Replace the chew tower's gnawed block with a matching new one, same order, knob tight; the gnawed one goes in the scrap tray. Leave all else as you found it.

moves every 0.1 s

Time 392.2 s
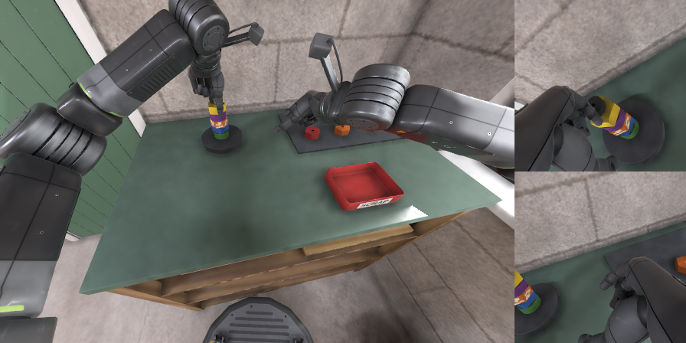C549 R518566348435570528540500592044t515506624i515587625m506544574r490540566l479539560e611548282 L474564366500600501535500406029t515485624i514426625m506457574r490460566l479460559e420548304 E502539

L514500517i502499501
L503500520i501497501
L494499518i500496500
L486498513
L480498506i499497500
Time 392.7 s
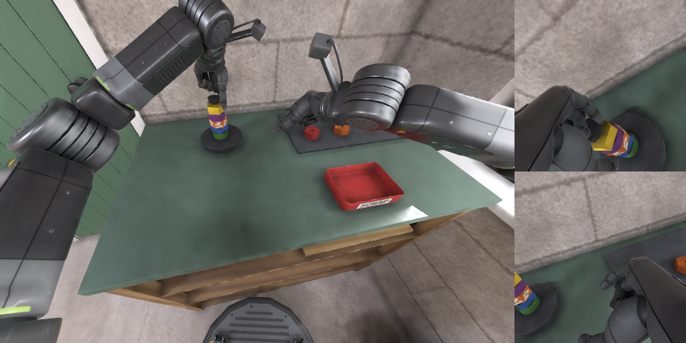C549 R518566348435570528540500592044t515506624i515587625m506544574r490540566l479539560e610547281 L473564375500600500534500406030t515485624i517424625m506457574r490460566l479460559e425547305 E502539

L477498498i498496500
L477498489
L484499482
L494499477i499505500
L506498478i500506500e494500498
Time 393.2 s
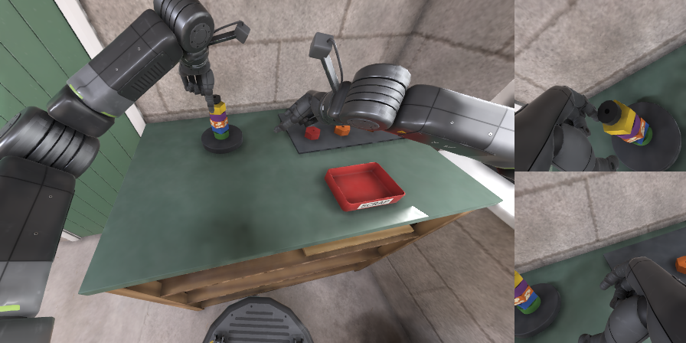C549 R518566348435570528540500592044t515506624i515587625m506544574r490540566l479539560e611547281 L466564369500600501534500406033t515485624i514418625m506457574r490460566l479460559e417549302 E502539

L514499483i500506500e503497501
L521499491i501506500
L523499500i502504500
L521500509
L514500517i501498500
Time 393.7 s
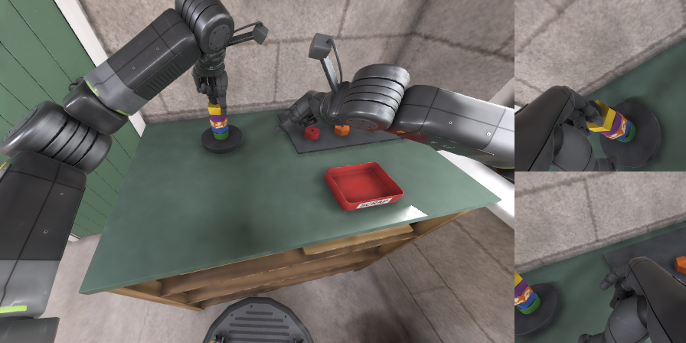C549 R518566348435570528540500592044t515506624i515587625m506544574r490540566l479539560e611548282 L475564368500600500534500406029t515485624i515426625m506457574r490460566l479460559e422548304 E502539

L504500520i500497500
L493498518i500495500
L485498513
L480498507
L480499502
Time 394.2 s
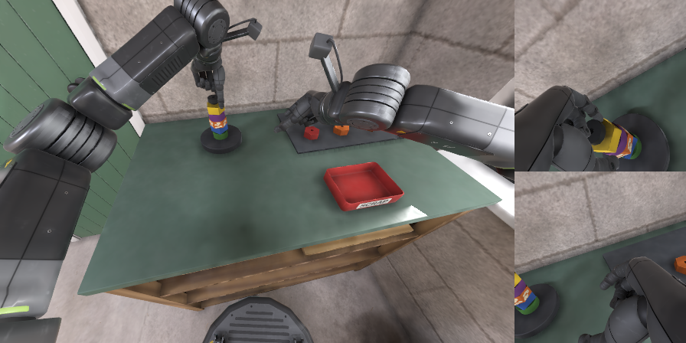C549 R518566348435570528540500592044t515506624i515587625m506544574r490540566l479539560e610547281 L471564375500600500534500406032t515485624i516420625m506457574r490460566l479460559e424547304 E502539

L486499499i498499500
hold
hold
Li499503500
L497499495
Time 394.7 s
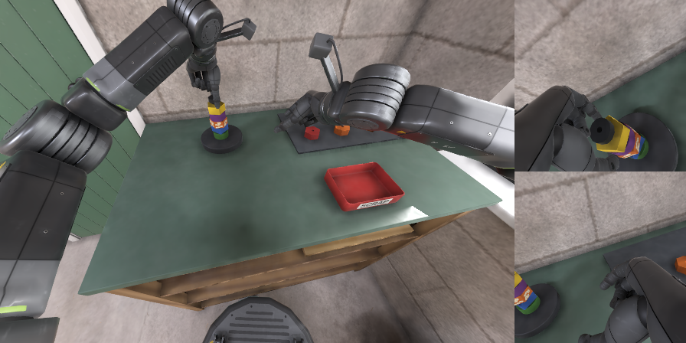C549 R518566348435570528540500592044t515506624i515587625m506544574r490540566l479539560e611547281 L469564375500600500534500406033t515485624i514418625m506457574r490460566l479460559e422547304 E502539

L490499488i499505500
L489499482
L495499478i500507500
L506498479i501507500e494499498
L515498484i502505500
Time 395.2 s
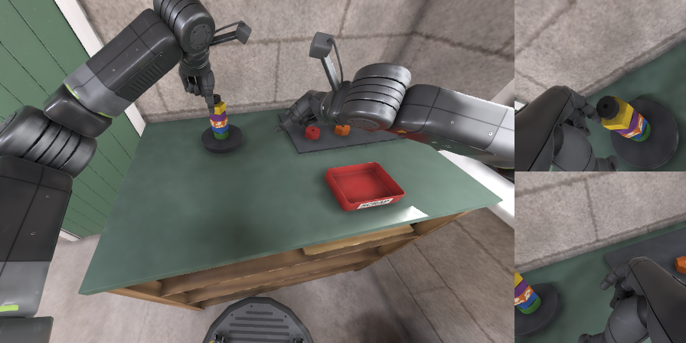C549 R518565348435571528540500592044t515506624i515587625m506544574r490540566l479539560e611547281 L467564366500600501535501406031t515485624i513421625m506457574r490460566l479460559e416548302 E502539

L521498491
L523499499i502504500
L520499509i502501500
L514500517i501498500
L504499519i500496500
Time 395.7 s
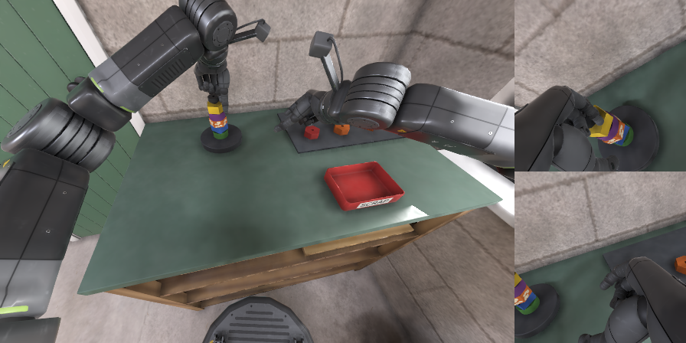C549 R518566348435570528540500592044t515506624i515587625m506544574r490540566l479539560e610547281 L476564370500600500535500406029t515485624i516425625m506457574r490460566l479460559e424547304 E502539

L494499519
L486498514
L479498507i499497500
L477498498i498497500
L477499489
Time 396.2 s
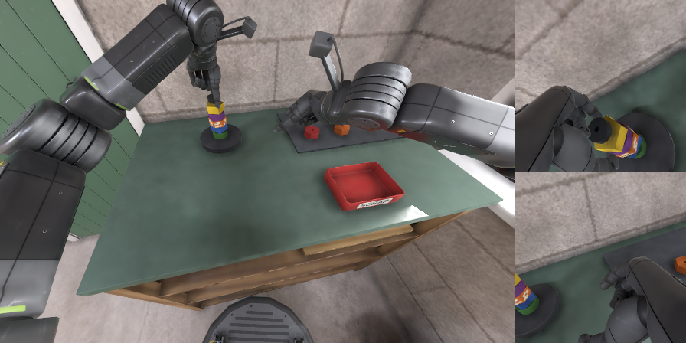C549 R518566348435570528540500592044t515506624i515587625m506544574r490540566l479539560e610547281 L468564374500600500534500406033t515485624i515417625m506457574r490460566l479460559e422547303 E502539

L485499482i498503500
L494499477i499505500
L506498478i500506500e493499497
L514498484i501506500
L520498492
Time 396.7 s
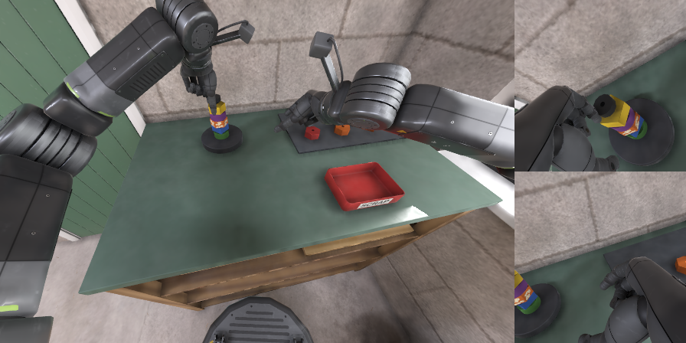C549 R518565348435570528540500592044t515506624i515587625m506544574r490540566l479539560e611547281 L469564365500600501535501406031t515485624i513422625m506457574r490460566l479460559e417548302 E502539

L523500500i502503500
L520500509i502501500
L514500517i502498500
L504500520i501496500
L494499518i500496500
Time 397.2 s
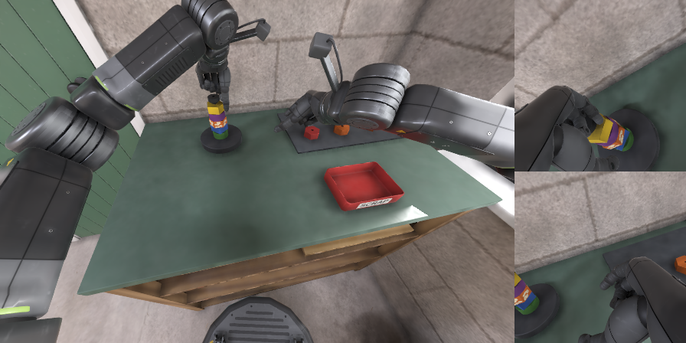C549 R518566348435570528540500592044t515506624i515587625m506544574r490540566l479539560e610547281 L475564372500600500535500406030t515485624i516423625m506457574r490460566l479460559e425546305 E502539

L485498513
L480498506
L477498498i498498500
L478498489
L485499482
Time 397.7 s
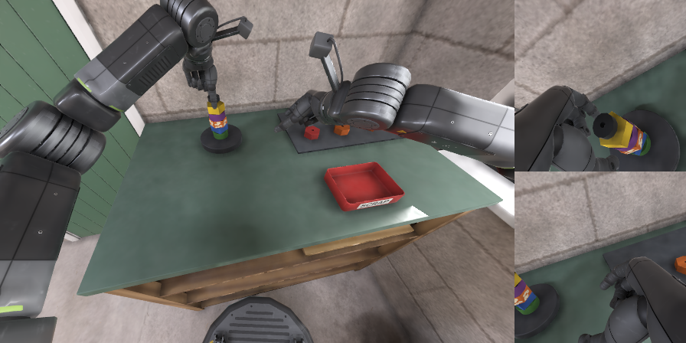C549 R518566348435570528540500592044t515506624i515587625m506544574r490540566l479539560e611547281 L467564373500600500534500406034t515485624i515417625m506457574r490460566l479460559e420547303 E502539

L495499477i499506500
L505499478i500506500
L514499483e501498500
L520500492i500503500
L522499500i501501500
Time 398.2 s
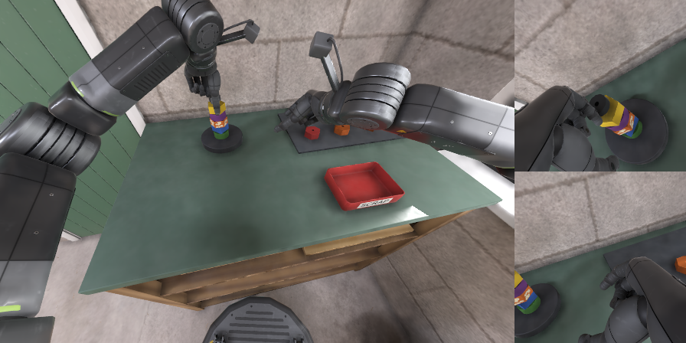C549 R518565348435570528540500592044t515506624i515587625m506544574r490540566l479539560e611547282 L472564365500600501534500406029t515485624i514426625m506457574r490460566l479460559e418548303 E502539

L518500509i501499501
L512500516i501497501
L503499519
L494498518i500496500
L486498513i500498500
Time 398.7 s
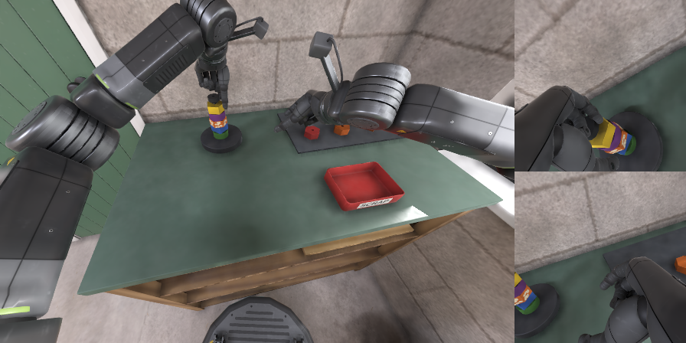C549 R518566348435570528540500592044t515506624i515587625m506544574r490540566l479539560e610547281 L474564374500600500534500406031t515485624i515422626m506457574r490460566l479460559e426546305 E502539

L480498506
L480499504i499500499
L487500506i499503499
L494500506
hold
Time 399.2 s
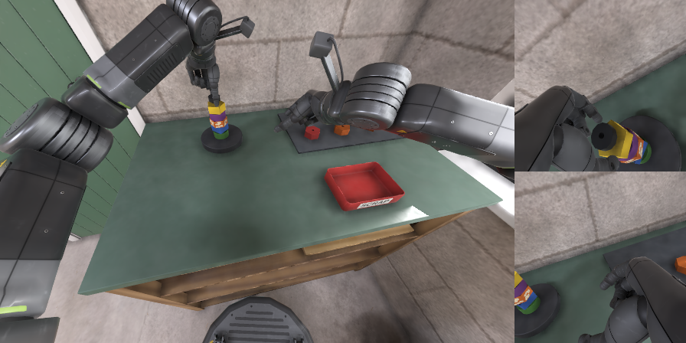C549 R518565348435570528540500592044t515506624i515587625m506544574r490540566l479539560e611547281 L468564378500600500534500406031t515485624i515421625m506457574r490460566l479460559e423547304 E502539

L500499500
hold
hold
Lt500495500i500505500
L499498499
Li500505500
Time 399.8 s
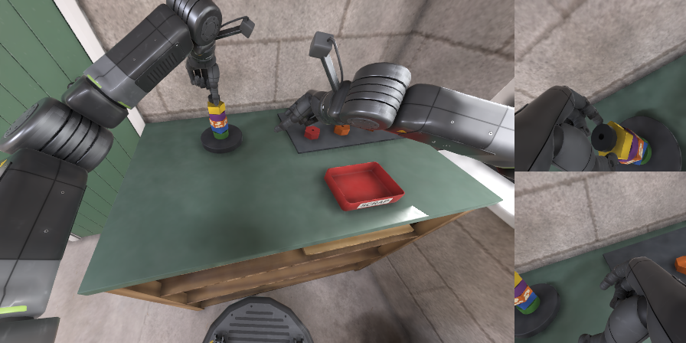C549 R518566348435570528540500592044t515506624i515587625m506544574r490540566l479539560e611547281 L468564378500600500534500406025t515481624i515426625m506457574r490460566l479460559e423547304 E502539

L499499499t500496500i500504500
Lt500496500i500504500
Lt500496500i500504500
Lt500496500i500504500
Lt500499500i500501500
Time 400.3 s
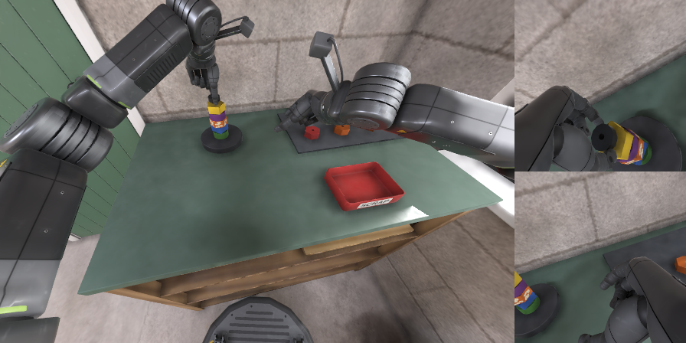C549 R518566348435570528540500592044t515506624i515587625m506544574r490540566l479539560e611547281 L468564378500600500534500406019t515477625i515429625m506457574r490460566l479460559e423547304 E502539

Lt501496499i501504499l500500499
Lt500491498i501509498m500500497r500500497l500500497
L499497499t501489498i502511498
L499495499i501510498m500500497r500500497
L500494498t501489498i501511498m500500497r500500497l501499498
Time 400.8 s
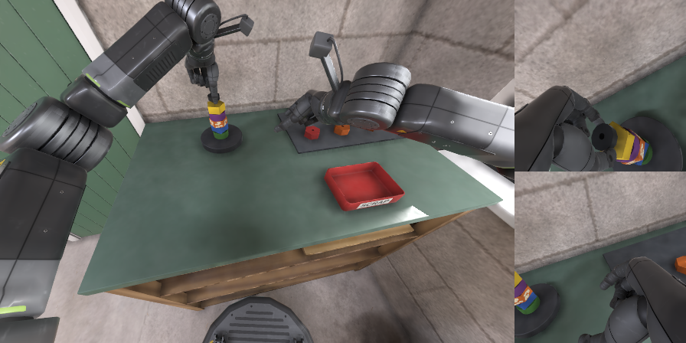C549 R518566348435570528540500592044t515506624i515587625m506544574r490540566l479539560e611547281 L468563378500600500534500406017t515476624i516431625m506457570r490460563l479460557e423546304 E502539

L500494498m500500497l501499498
L500494499m500500497r500500497l500499498
L500493499m500500497r500500497l500500498
hold
L499497499m500500497r500499498l500499498
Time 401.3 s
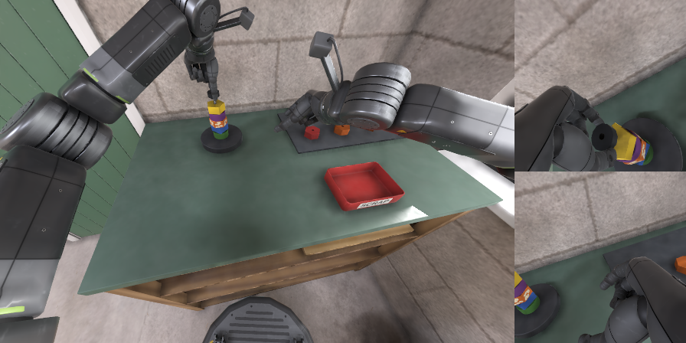C549 R518566348435570528540500592044t515506624i515587625m506544574r490540566l479539560e611547281 L468561378500600500534500406017t516476624i515431625m506457566r490460559l479459553e424545304 E502539

hold
hold
Lm500499498r500499499l500500499
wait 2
Lt500489497m500499500r499499499
L499499499
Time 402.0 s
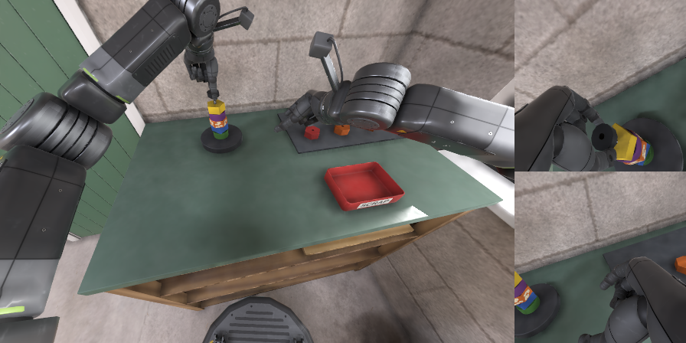C549 R518566348435570528540500592044t515506624i515587625m506544574r490540566l479539560e611547281 L468560378500600500534500406018t516476624i515431625m506455563r490458556l478458551e424545304 E502539

hold
hold
hold
R493497503t499501500i500499500 L499491498
R484496508 L498484496500500499500
R473493513500501499500t500501500 L493484492502500496500
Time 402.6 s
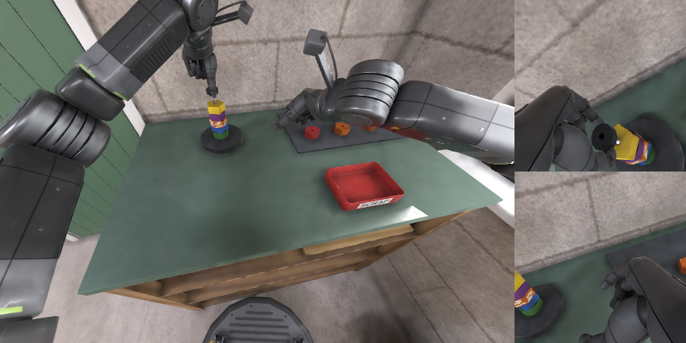C549 R515565350435570528540500592043t515507624i515586625m506544574r490540566l479539560e608547284 L467557377500600500534500406018t515476624i515431625m506455563r490458556l478458551e424543304 E502539

R465492518 L487490487503500492500e474503492
R457490521 L481497482504501487500
R453490523 L478502478505501484500
R452489524501501499500 L477506476506501482500
R454489524 L479508476506502483500
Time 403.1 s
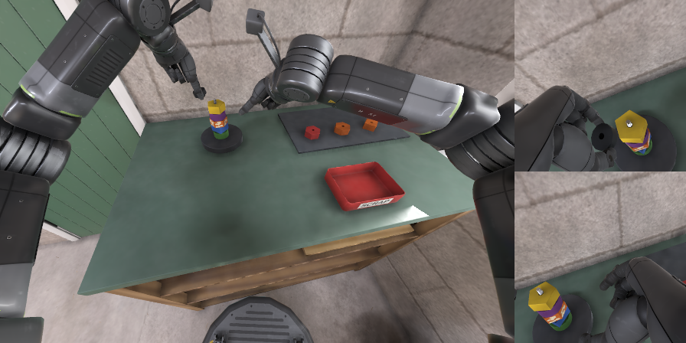C549 R493561362436572529541500591043t515507624i515586625m506544574r490540566l479539560e586543296 L459557368524597509533500406018t515476624i515431625m506455563r490458556l478458551e404551297 E502539

R458489522500501500500 L481511477505502483500
R465491519500501500500 L482516479505501483500
R475493514 L481526478505501483500
R484495509 L480536476505501484500
R493496504 L483539479505501486500e464524450
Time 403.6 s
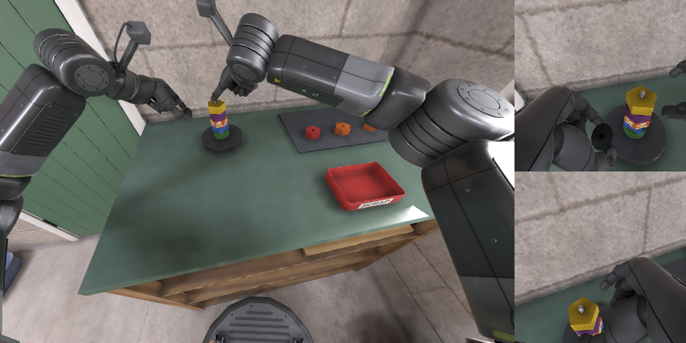C549 R476557371437572529542500591043t515507624i515586625m506544574r490540566l479539560e566540301 L450569357553583517531500405018t515476624i515431625m506455563r490458556l478458551e383568277 E502539

L488535484504501489500
L493525489503501492500
L496517493502501495500t499490498i502512497r500499499
L498508497501500497500
L499502499500500499500
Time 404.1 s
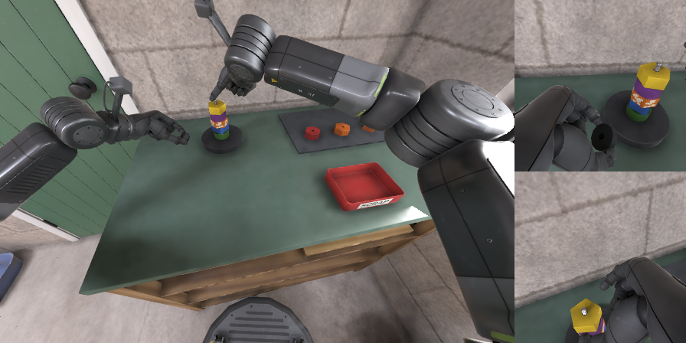C549 R476557372437572530542500591043t515507624i515586625m506544574r490540566l479539560e565540301 L446582353564574520530500405018t515476624i515431625m506455563r490457556l478458551e373574263 E502539

hold
L501498499
hold
hold
R501498499 L502498499
R502498499 L503498499
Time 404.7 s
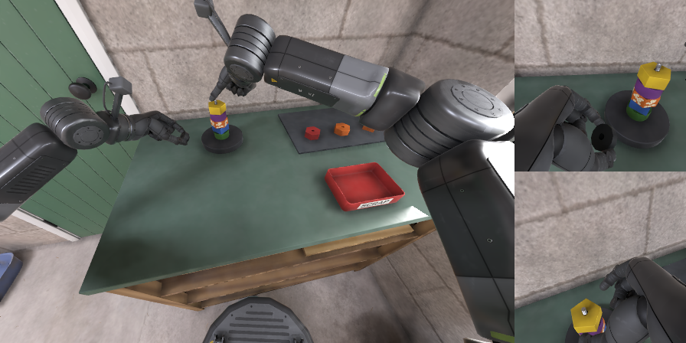C549 R476557372437572530542500591043t515507624i515586625m506544574r490540566l479539560e565540301 L446582353564574520530500405018t514476624i516431625m506455563r490457556l478458551e374573263 E502539

Lt501489498
hold
R501498498
hold
R500502501
R499508504
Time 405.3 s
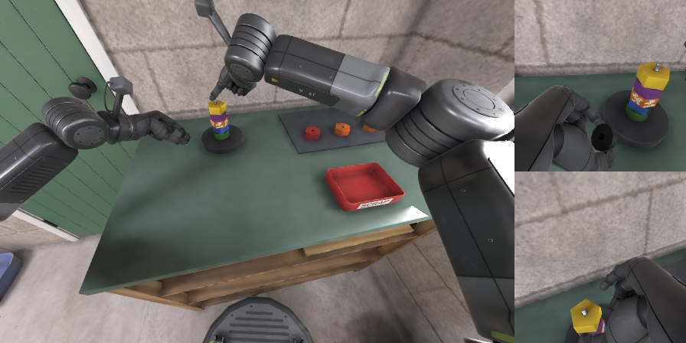C549 R476557372437572530542500591043t515507624i515586625m506544574r490540566l479539560e565540301 L446582353564574520530500405018t515476624i516431625m506455563r490457556l478458551e374574263 E502539

R497514507
R495519509
R493520508500499501500
R493518505
R493516503500500500500 Lt502489498
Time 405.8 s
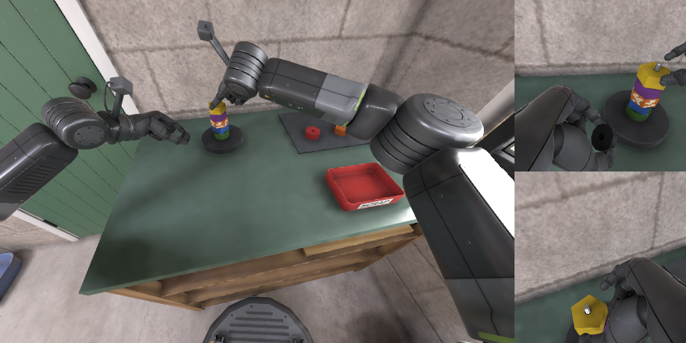C549 R472567377436572529541500591043t515507624i515586625m506544574r490540566l479539560e562545302 L446582353564574520530500405018t515476624i516431625m506455563r490457556l478458551e374574263 E502539

R494513502
R496509501
hold
hold
hold
Rt500505500i500494500
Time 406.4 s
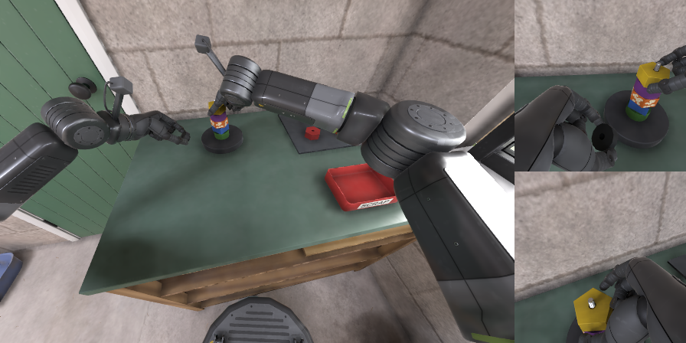C549 R470571378437572529542500591043t515507624i515586625m506544574r490540566l479539560e560548303 L446582352564574520530500405018t516476624i516431625m506455563r490457556l478458551e374574263 E502539

hold
Ri500494500
Rt500504500i500495500
Ri500495500
Rt500503500i500495500
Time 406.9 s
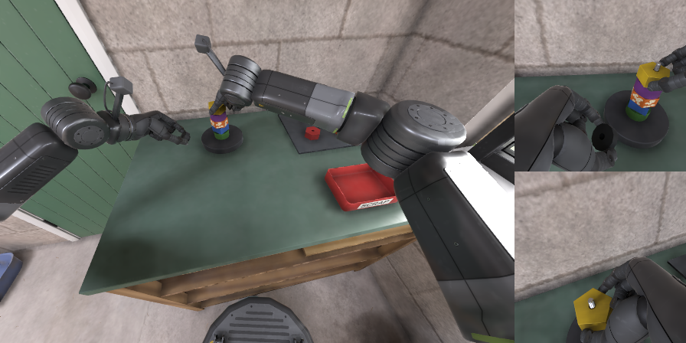C549 R470571378437572529542500591032t515514624i515577625m506544574r490540566l479539560e560547303 L446582353564574520530500405018t516476624i516431625m506455563r490457556l478458551e374574263 E502539

Rt500504500i500496500
Rt500504500i500499500
Rt500503500i500497500r500500499l500500499
R501498499t501506499i501492499m500500497r500500497l500500498
R501491499t501507499i501491499l501500497
R501482499t501509499i501490499m500500497r500500497
R501472499m500500497r500500497l501501497
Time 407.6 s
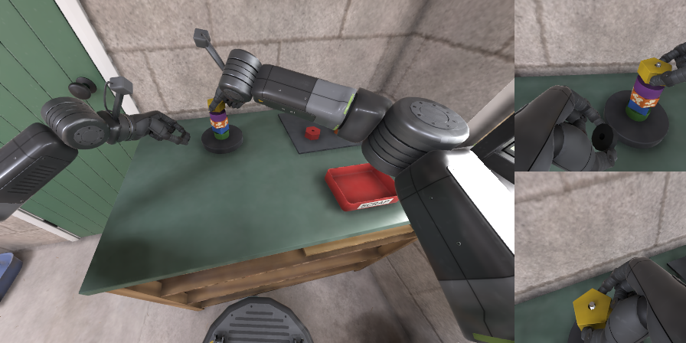C549 R470568378437572529542500591028t515516624i515574625m506544571r490540563l479539557e559546302 L446582352564574520530500405018t516476624i516431625m506455563r490457556l478458551e374574263 E502539

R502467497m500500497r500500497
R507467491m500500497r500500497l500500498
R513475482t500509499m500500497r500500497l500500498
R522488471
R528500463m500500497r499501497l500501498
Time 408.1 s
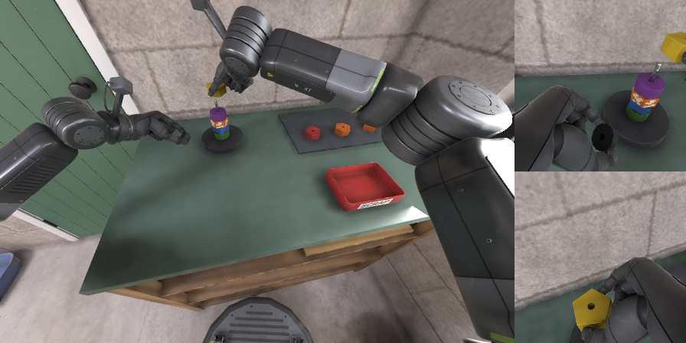C549 R475555371437572529542500591028t515516624i515574626m506544567r491540559l479540554e566539301 L446582352564574520530500405018t516476624i516431625m506455563r490457556l478458551e374574263 E502539

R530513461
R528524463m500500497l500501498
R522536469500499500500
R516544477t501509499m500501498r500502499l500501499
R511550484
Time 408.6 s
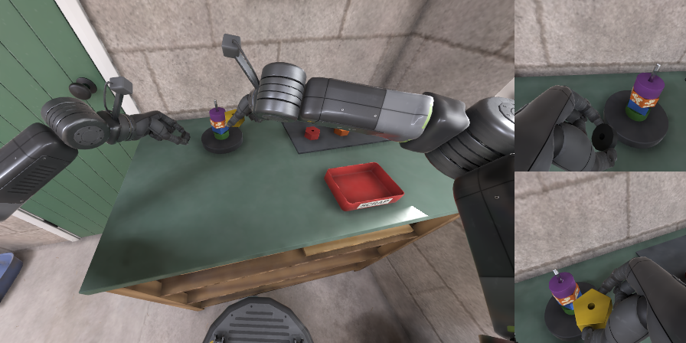C549 R487570354436571529541499591028t515516624i515574626m506544563r490541556l478541551e584546298 L446582353564574520530500405018t516476624i516431625m506455563r490457556l478458551e373574263 E502539

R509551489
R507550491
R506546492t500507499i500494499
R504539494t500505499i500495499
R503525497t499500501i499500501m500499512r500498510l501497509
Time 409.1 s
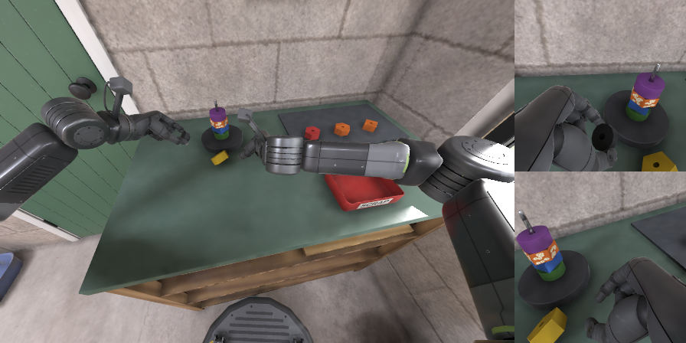C549 R491595349436572529541500591012t516527623i516563624m506545562r490543556l478542551e588561297 L446582353564574520530500405018t516476624i516431625m506455563r490457556l478458551e374574263 E502539

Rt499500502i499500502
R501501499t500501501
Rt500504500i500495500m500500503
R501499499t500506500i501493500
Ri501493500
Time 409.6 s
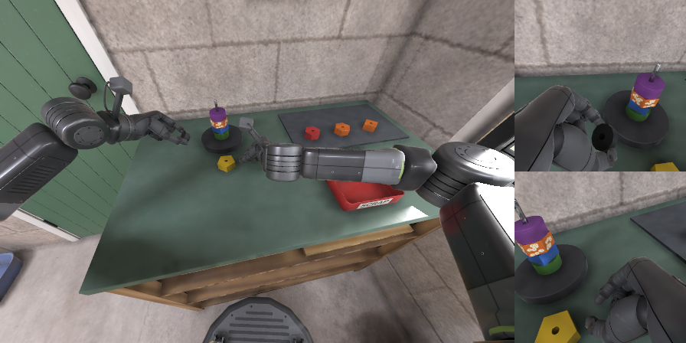C549 R491598349436572529541500591007t515530624i515560626m506543574r490541566l479539560e588563297 L446582353564574520530500405018t516476624i516431625m506455563r490457556l478458551e374574263 E502539

Rt500504500i501494500
Rt500504500i501493499
Rt500505500
Rt500501500i499500500
R501496499t500494500i498513500
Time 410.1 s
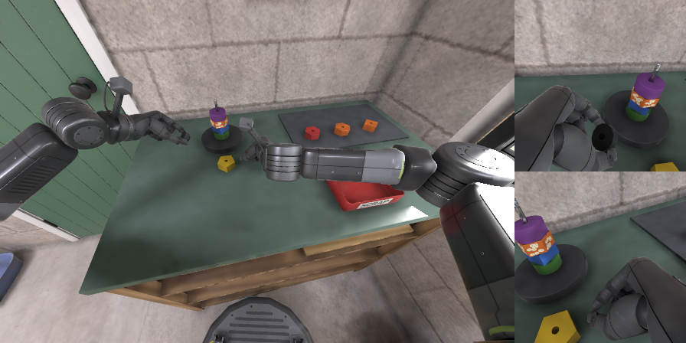C549 R491598349436572529541500591000t515536624i517552625m506543574r490541566l479539560e588563297 L446582353564574520530500405018t516476624i516431625m506455563r490457556l478458551e374574263 E502539

R501492499t500488500i499518500
R501487499t500484500i499520500
R500483499t500482500i500519500
R500478501t500482500i500518500
R500475504t500488500
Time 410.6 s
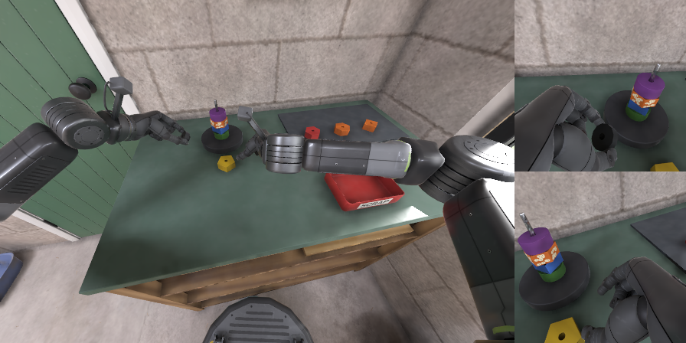C549 R491591349436572529541500591033t515513625i515580626m506543574r490541566l479539560e588559297 L446582353564574520530500405018t516476624i516431625m506455563r490457556l478458551e374574263 E502539

R498472508
R497471512
R496472516500501500500
R495473517
R495473518
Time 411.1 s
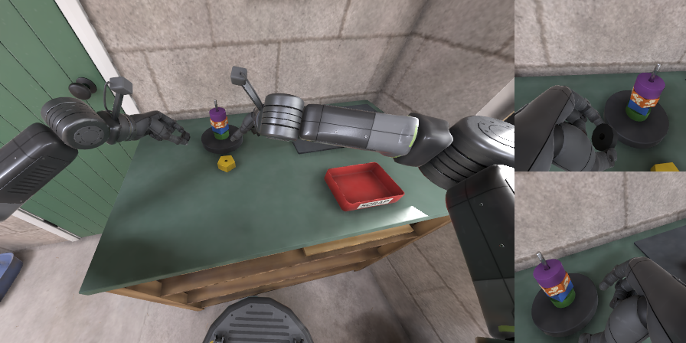C549 R489577357437572529542500591042t515507625i515586625m506543574r490541566l479539560e584551298 L446582353564574520530500405018t516476624i516431625m506455563r490457556l478458551e374574263 E502539

R495473518500501500500
R492474518 Lt499489498
R489477517
R485481517
R483487515
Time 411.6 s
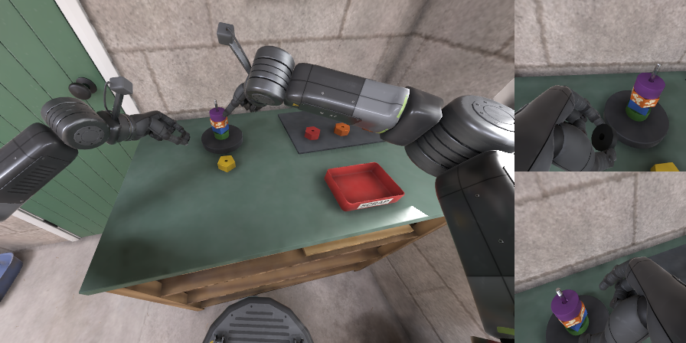C549 R483565367437572529543500590042t515507625i515586625m506543574r490541566l479539560e575544300 L446582353564574520530500405018t515476624i516431625m506455563r490457556l478458551e374574263 E502539

R484492511
R486496508
R490498505
R493499503
R497499501
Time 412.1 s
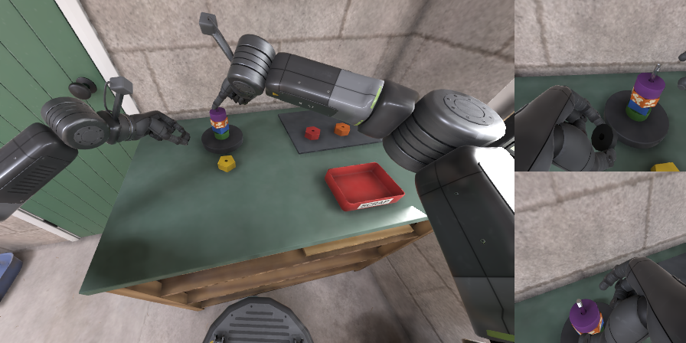C549 R476563372437572530543500590042t515507625i515586625m506543574r490541566l479539560e566543302 L446582353564574520530500405018t515476624i516431625m506455563r490457556l478458551e374574263 E502539

Lt502489498
hold
hold
R500504502500501500500i500499500
R498511506
